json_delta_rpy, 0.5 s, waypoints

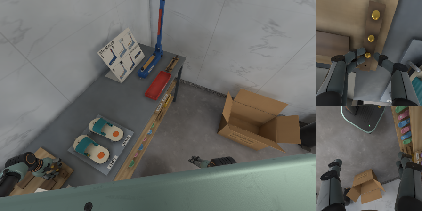R 164 -237 956, 6 0 -100, 85 53 5, 126, tips 0 -75 146, 12 74 147, -12 74 147. L 289 562 842, 0 0 -100, 89 -45 0, 19, tips 0 19 146, 12 -17 147, -12 -17 147. Base. Camera 119 -8 1679, 54 -7 -84, -13 -99 0

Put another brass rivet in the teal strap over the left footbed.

{"right": {"position": {"x": 0.1, "y": 0.3, "z": 0.0}, "index": {"index_x": 0.0, "index_y": -0.1, "index_z": 0.0}, "middle": {"middle_x": 0.0, "middle_y": -0.1, "middle_z": 0.0}}, "left": {"position": {"x": -0.4, "y": -0.1, "z": -1.1}, "grip": 0.03, "thumb": {"thumb_x": 0.0, "thumb_y": -9.6, "thumb_z": 0.0}, "index": {"index_x": 0.0, "index_y": 7.3, "index_z": 0.1}, "middle": {"middle_x": 0.0, "middle_y": 7.2, "middle_z": 0.1}}, "base": {"forward": -0.1, "left": 0.0, "turn_left": 0.0}}
